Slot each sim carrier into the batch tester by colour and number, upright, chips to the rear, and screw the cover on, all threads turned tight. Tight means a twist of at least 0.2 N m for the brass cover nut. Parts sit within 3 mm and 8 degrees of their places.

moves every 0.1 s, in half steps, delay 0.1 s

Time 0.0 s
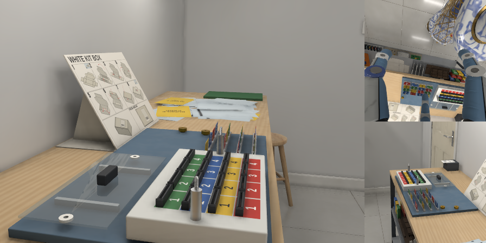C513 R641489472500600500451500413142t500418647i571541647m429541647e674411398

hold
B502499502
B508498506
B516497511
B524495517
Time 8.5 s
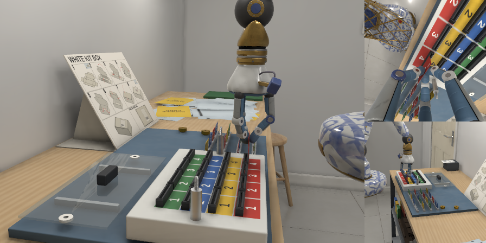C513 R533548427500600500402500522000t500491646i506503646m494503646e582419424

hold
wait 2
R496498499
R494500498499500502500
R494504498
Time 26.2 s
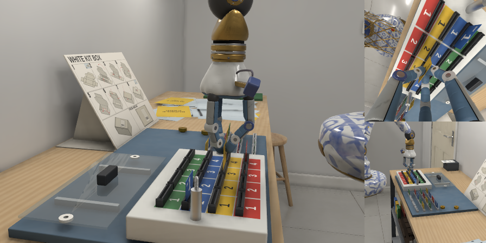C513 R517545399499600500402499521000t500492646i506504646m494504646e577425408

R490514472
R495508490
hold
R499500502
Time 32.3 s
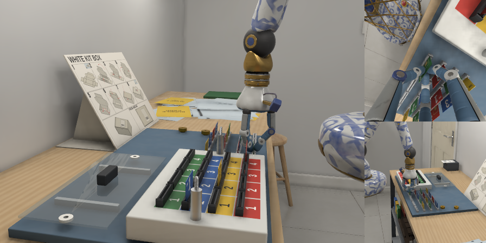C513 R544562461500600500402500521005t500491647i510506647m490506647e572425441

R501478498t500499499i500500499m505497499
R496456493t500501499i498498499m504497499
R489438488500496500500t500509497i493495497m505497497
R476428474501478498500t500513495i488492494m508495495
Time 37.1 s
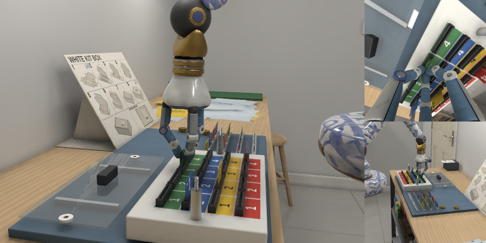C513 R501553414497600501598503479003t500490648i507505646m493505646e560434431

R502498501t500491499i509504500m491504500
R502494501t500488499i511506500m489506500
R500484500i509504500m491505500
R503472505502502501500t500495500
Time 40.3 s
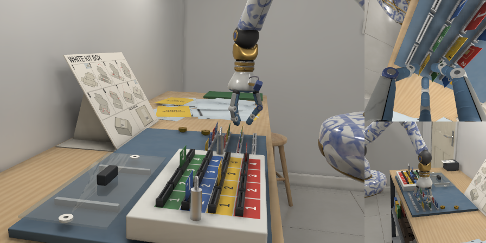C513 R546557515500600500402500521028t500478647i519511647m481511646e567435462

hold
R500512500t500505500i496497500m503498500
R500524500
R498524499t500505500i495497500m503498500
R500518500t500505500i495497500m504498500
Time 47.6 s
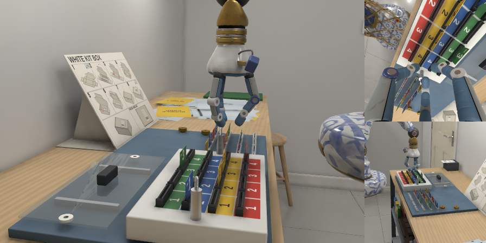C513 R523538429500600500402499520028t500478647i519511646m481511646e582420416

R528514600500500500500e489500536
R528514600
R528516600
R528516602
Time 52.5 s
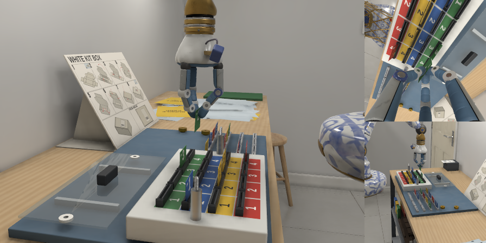C513 R506533420500600501402499521000t500493647i506505646m494504646e574426412

R457526414
R467546436
R481562459i491490493m510491492
R491554481
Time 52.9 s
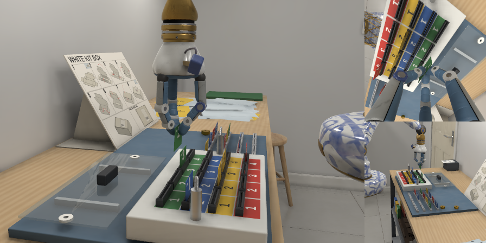C513 R497539401500600501402499521000t500493647i506505646m494504646e567434403

R498534493
R500516500
hold
hold
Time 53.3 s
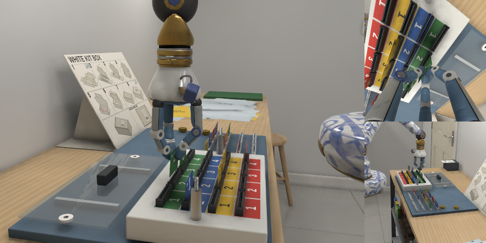C513 R496547398499600500402499521000t500493647i506504646m494504646e563438401

hold
hold
R500504500499498498500
R502512501499496496500
R499516502
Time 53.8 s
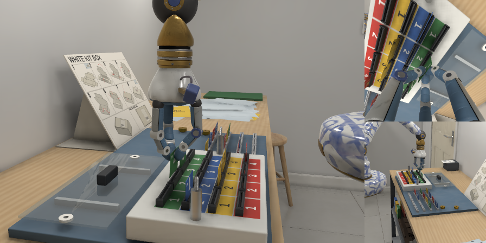C513 R496548398500600500402500520000t500493647i506504646m494504646e563439401

R500516500501500498500t500512493i492490494m510491493
R500516500
R500518500
R502514501
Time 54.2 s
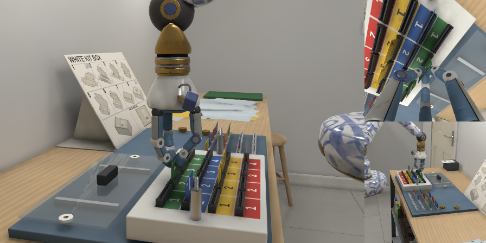C513 R496551398501600500402501519000t500492647i506504646m494504646e561441401

R502510501
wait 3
R499504502t500506497i496495497m505495497
R499502502t500500501i499500500m501500500
R499502502t500499500i501500500m499500500
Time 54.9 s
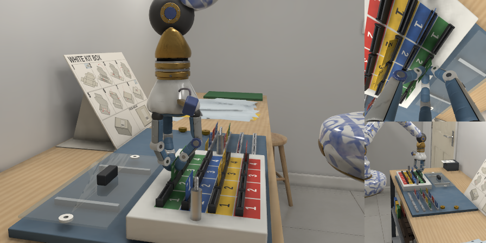C513 R496552398501600500402501519000t500492647i506504646m494504646e560441401

Rt500499500i501501500m498501500
Rt500499499i502501500
Rt500498499i503501500m497501500
R498498499t500491499i509504500m491505500
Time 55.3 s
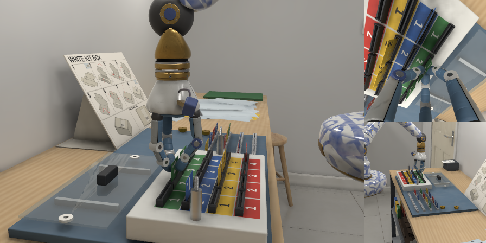C513 R496553398502600500402501519004t500490647i508505646m492505646e560441401

R498494499t500487499i511506500m489506500
R499484502t500490500i509505500
R501472502m495503501
R506450508
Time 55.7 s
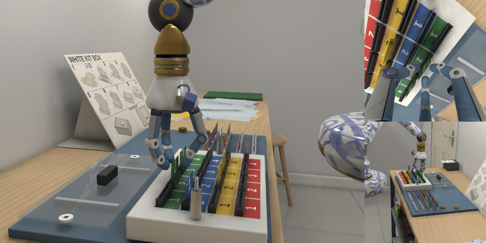C513 R495550399501600500402501519026t500478646i518510646m482511646e561441401

R513432520
R526444545
R536466569500500500500t500501500e533462529
R544490584
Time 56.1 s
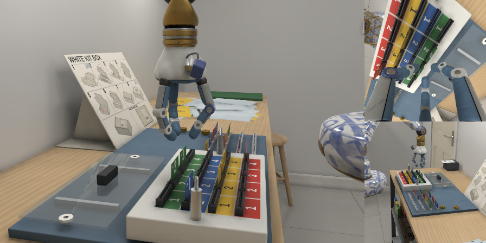C513 R499538406501600500402501519029t500477647i519511646m481511647e567433405

R550506592500500500500
R550514597
R550514597
R551514595502500501500
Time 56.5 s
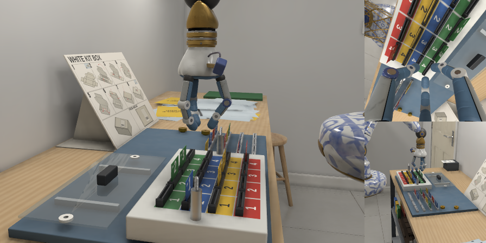C513 R510540427501600499402501519028t500478646i519511646m481511647e572427414

R552514593
R551514595
R549514594500502500500
R551514595
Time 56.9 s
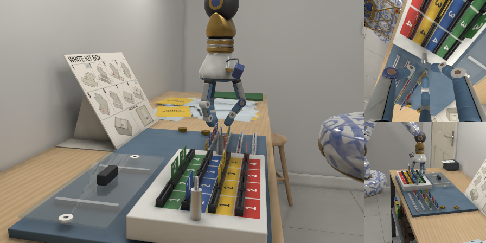C513 R521543448500600500402500520028t500478646i519511646m481511647e574423424

R551514595e499498537
R549514594502500501500
R548518592
R543534580
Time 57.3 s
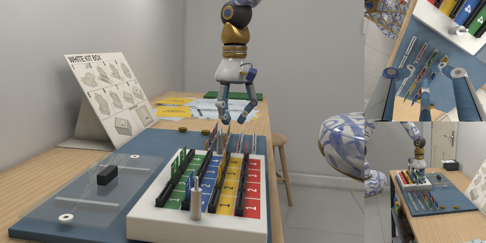C513 R532546469500600500402500520028t500478646i519511646m481511647e575423433

R532546560
R517542534502502501500
R507532512
R501516502
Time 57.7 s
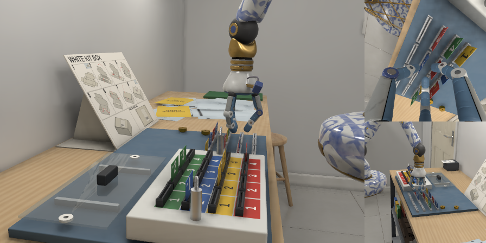C513 R538555481500600500402500521028t500478646i519511646m481511647e570426443

R500504500
hold
hold
hold
R500514500t500505500i496498500m504497500
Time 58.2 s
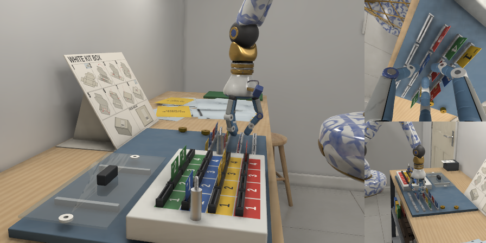C513 R538556481500600500402500521028t500478646i519511646m481511647e569427444

R500526500
R500524500t500505500m505497500
R501516498t500505500i496498500m505497500
R500510500t500505500i496498500m505497500
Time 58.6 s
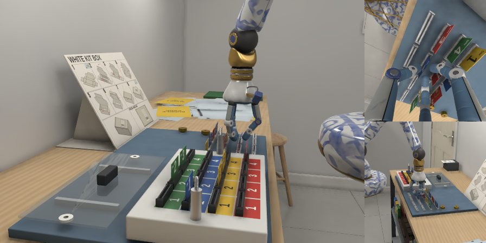C513 R538561481500600500402500521020t500483646i516509646m485509647e567430446

Rt500505500i496498500m505497500
Rt500505500i496497500m505497499
Rt500505500i496497500m505497499
R502500499t500505500i496497500m505497500
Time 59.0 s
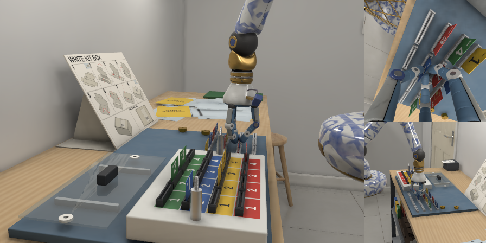C513 R538562481500600501402500521008t500489647i512507646m490506647e566430446

R502498499t500499500i496498500m501500500
R501488498t500499500i496497500m499500500
R499474498i495497499m499500499
R496452493t500502499i499499499m502498499
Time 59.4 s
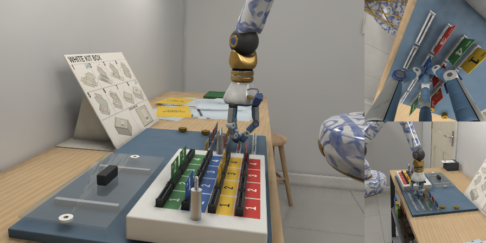C513 R538561481500600500402500521004t500489647i508505647m492505647e567430446

R492432485t500507497i495497496m508495496
R484424468t500511495i490494493m513492493
R475426453t500512493i487492491m514492491
R467438436t500511494
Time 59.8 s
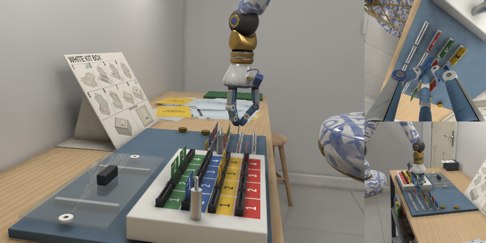C513 R536547476499600500402499521000t500491647i506504646m494504646e575423439

R460452423e524486455
R456466416m513492492
R453478413
R453488413
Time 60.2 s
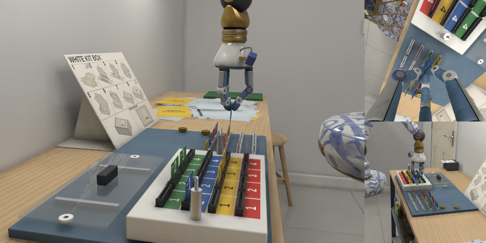C513 R528536460499600501402499521000t500492646i506504646m494504646e581419429

R456498412
R455512413
R458526418
R470544441
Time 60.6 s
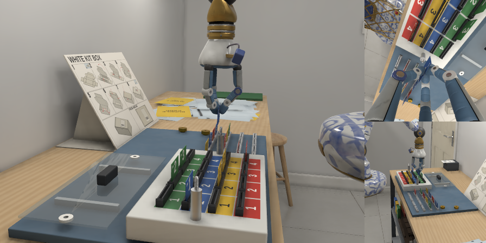C513 R519535443499600501402499521000t500492646i506504646m495504646e579421422

R482554463
R491544483
R495528494
R500514500
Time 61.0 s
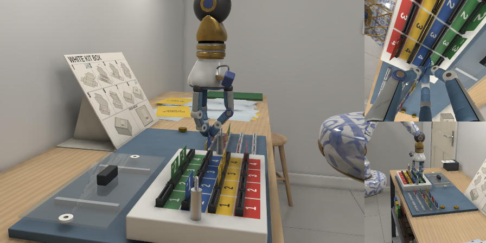C513 R513545431500600501402500521000t500492646i506504646m495504646e571426417

hold
hold
hold
hold
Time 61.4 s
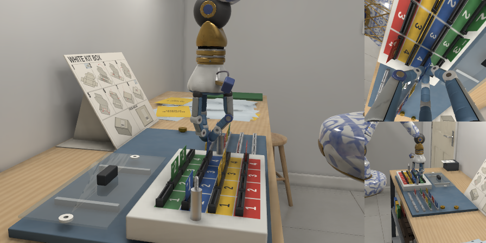C513 R513548430499600500402499521000t500492646i506504646m495504646e570427417

R500504500499500498500
R499510502497502495500
R499514502
R500516500e488510492
R502516501
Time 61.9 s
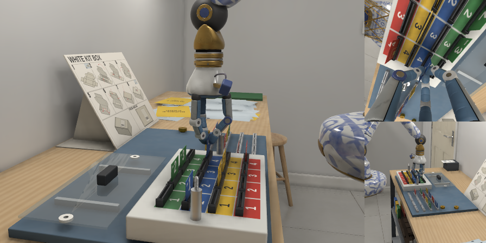C513 R513550431501600499402502522000t500492646i506504646m495504646e568429417

R500518500
R500514500
R500508500
R500506500
